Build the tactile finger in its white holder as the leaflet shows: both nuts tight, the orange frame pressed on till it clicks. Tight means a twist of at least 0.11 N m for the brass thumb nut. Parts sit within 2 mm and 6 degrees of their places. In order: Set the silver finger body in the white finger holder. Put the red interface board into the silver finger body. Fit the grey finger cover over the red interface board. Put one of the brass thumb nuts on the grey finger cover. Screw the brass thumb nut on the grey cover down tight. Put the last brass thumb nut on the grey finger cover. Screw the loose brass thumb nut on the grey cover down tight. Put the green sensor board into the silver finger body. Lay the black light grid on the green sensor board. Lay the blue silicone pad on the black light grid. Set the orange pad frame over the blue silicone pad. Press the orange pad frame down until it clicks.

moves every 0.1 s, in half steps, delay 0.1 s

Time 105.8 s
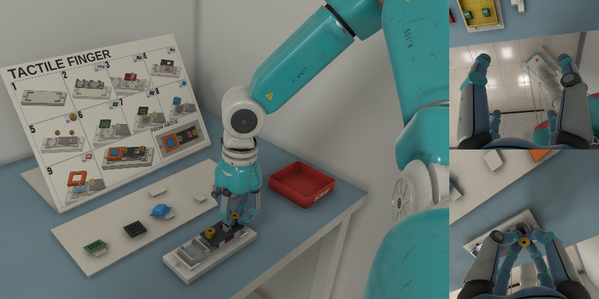C531 R506625393500600500580500440014t500486623i513500623m500513623r487500623e555519388 L447574277500600499514501599126t500573623i573500623m500427623r427500623e456534207

R502498500500606500500
R500496500500606500500
R500498500498604500500
R502498500498604500500
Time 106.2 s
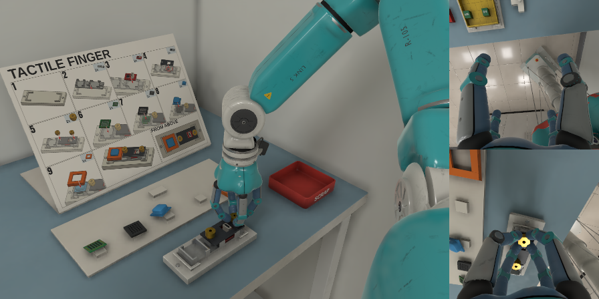C531 R506625393500600500504500400014t500486623i513500623m500513623r487500623e552517386 L447574277500600499514501599126t500573623i573500623m500427623r427500623e456534207

R502496500500606500500
R502498500500604500500
R502498500500604500500
R502496500500606500500
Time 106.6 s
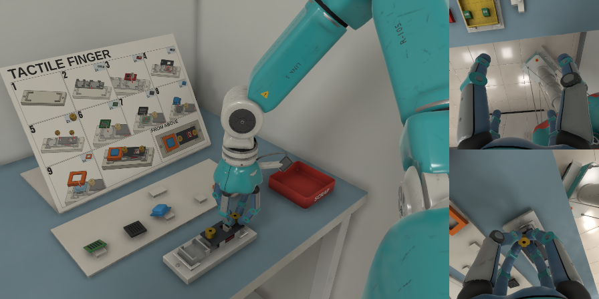C531 R506626393500600500440500420013t500486623i513500623m500513623r487500623e549515384 L447574277500600499514501599126t500573623i573500623m500427623r427500623e456534207

R500498500500598500500t500506497i489499495r509499496
R500498500498562500500
R502496500498522500500
R502498500500504500500
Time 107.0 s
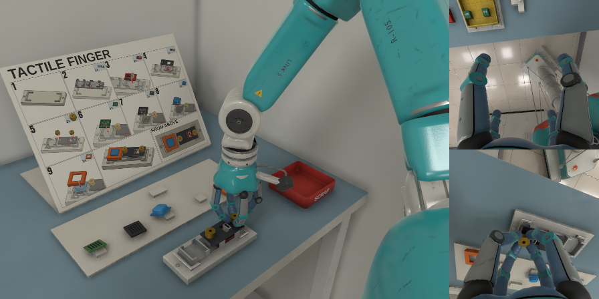C531 R506626393500600500403500475013t500486622i513500624m500513623r487500623e543511381 L447574277500600499514501599126t500573623i573500623m500427623r427500623e457534207

Ri489499495r509499496
Ri489499495r509499496
Rt500504498i492499496m500494497r507499497
Rt500501499i497500499m500498499r502500499
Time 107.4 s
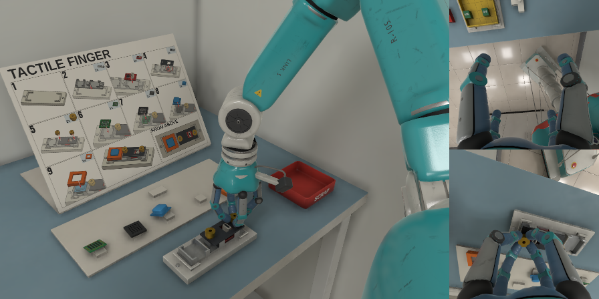C531 R506626393500600500403500475013t500486622i513500624m500513623r487500623e543511381 L447574277500600499514501599126t500573623i573500623m500427623r427500623e456534207

Rt500499500i501500500m500501500r499500500
Rt500498500i502500500m500502500r498500500
Rt500497500i503500500m500503500r497500500
Rt500496500i504500500m500504500r496500500
Rt500496500i506500499m500504500r495500500
Ri504500499m500504500
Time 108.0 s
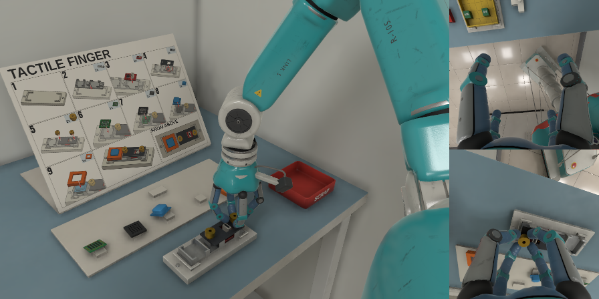C531 R506626393500600500403500475021t500482623i517500624m500517623r483500623e543511381 L447574277500600499514501599126t500573623i573500623m500427623r427500623e456534207

hold
Ri501500500
R502496500500492500500
R502496500500456500500
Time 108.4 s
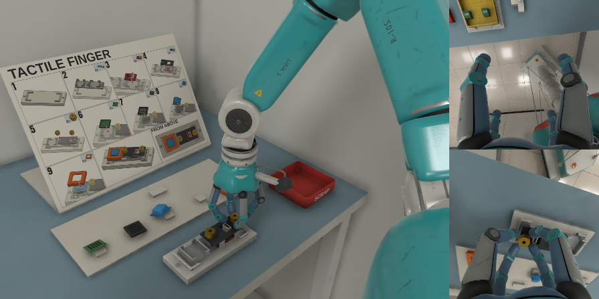C531 R506626393500600500404500473026t500480623i520500623m500520623r480500623e543511381 L447574277500600499514501599126t500573623i573500623m500427623r427500623e456534207

R502498500500416502500
R502498500500396502500
R502498500502394500500
R500498500502392500500
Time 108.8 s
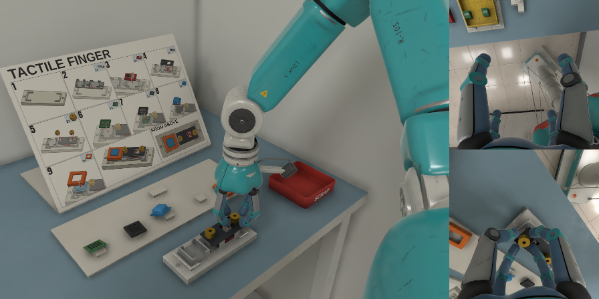C531 R506626393500600500444500417027t500480623i520500623m500520623r480500623e549515384 L448574277500600499514501599126t500573623i573500623m500427623r427500623e456534207

R500498500500392500500
R502498500500392500500
R502498500502394500500
R502496498502392500500
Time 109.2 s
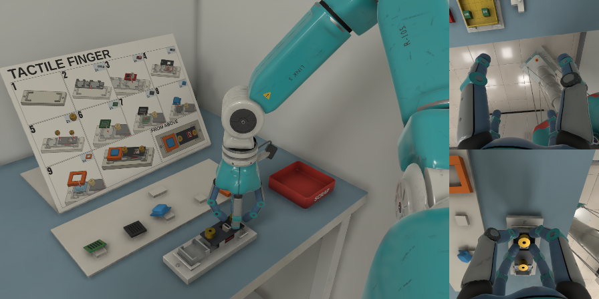C531 R506626393500600500511500401027t500480623i520500623m500520623r480500623e553517387 L447574277500600499514501599126t500573623i573500623m500427623r427500623e456534207

R500496500500392500500
R502498500500392500500
R502498500500394500500
R502498498500392500500
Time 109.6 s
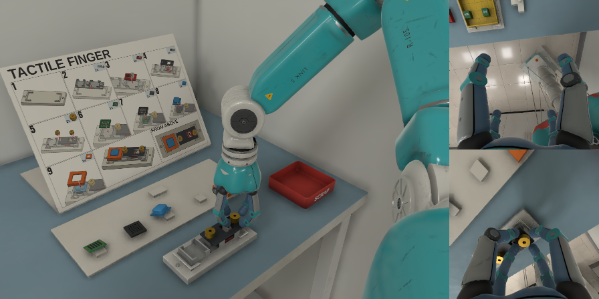C531 R506626393500600500579500439027t500480623i520500623m500520623r480500623e555519388 L447574277500600499514501599126t500573623i573500623m500427623r427500623e456534207

R500498500500390500500
R500498500500392500500
R500498500500394500500
R502498500500394500500
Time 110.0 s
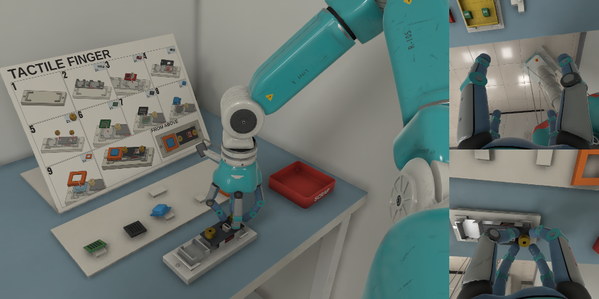C531 R506626393500600500599500515027t500480623i520500623m500520623r480500623e557521389 L447574277500600499514501599126t500573623i573500623m500427623r427500623e456534207

R502496500500392502500
R502496500500392502500
R500498500500392500500
R502498500500392500500
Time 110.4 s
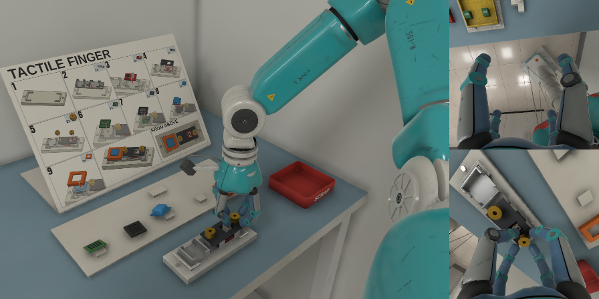C531 R506626393500600500549500587027t500480623i520500623m500520623r480500623e558522389 L447574277500600499514500599126t500573623i573500623m500427623r427500623e456534207

R502498500500392500500
R502498498502392500500
R500498498500392500500
R500498500500392500500
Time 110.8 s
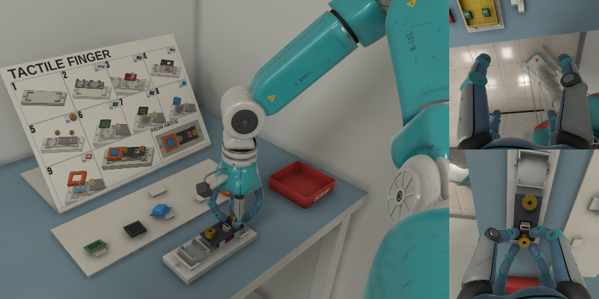C531 R506626393500600500471500596027t500480623i520500623m500520623r480500623e559523390 L447574277500600499514501599126t500573623i573500623m500427623r427500623e456534207

R500498502500392500500
R502498500500392500500
R502496500500398500500
R502496500500438500500
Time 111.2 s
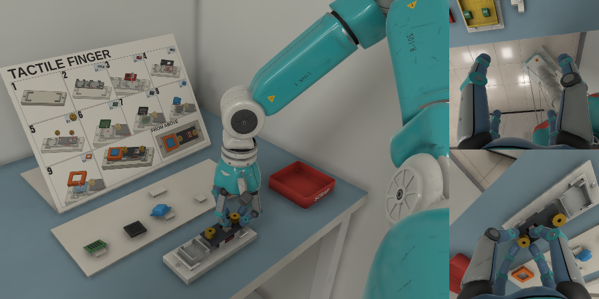C531 R506626393500600500416500555027t500480623i520500623m500520623r480500623e559524390 L447574277500600499514501599126t500573623i573500623m500427623r427500623e456534207

R502498500500476500500
hold
hold
R500496500500502500500
